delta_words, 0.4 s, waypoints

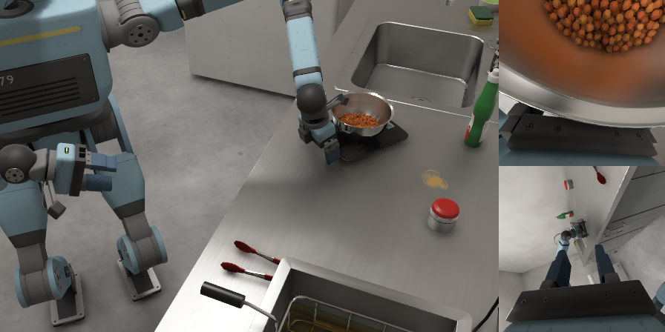R -297 751 818, 92 34 20, -33 94 -7, 42. L 180 935 1118, 22 97 13, 49 0 -87, 94. Camera 956, -1 67 74, 100 1 0

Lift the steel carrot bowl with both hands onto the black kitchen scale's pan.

R right 0 L left 41 up 104 near 23 tipaway 0
